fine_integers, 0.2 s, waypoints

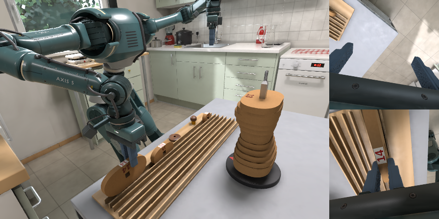R 284 -492 96, 1 0 -100, -92 40 -1, 15. L 463 176 343, 0 0 -100, 0 100 0, 110. Base. Camera 517 -852 433, -29 86 -41, 96 28 -8
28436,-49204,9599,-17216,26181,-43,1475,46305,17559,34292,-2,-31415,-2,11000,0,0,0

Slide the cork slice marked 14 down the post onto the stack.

30092,-48349,13394,-16973,25806,-1095,0,46294,17594,34260,1,-31415,-1,11000,-7,-4,1
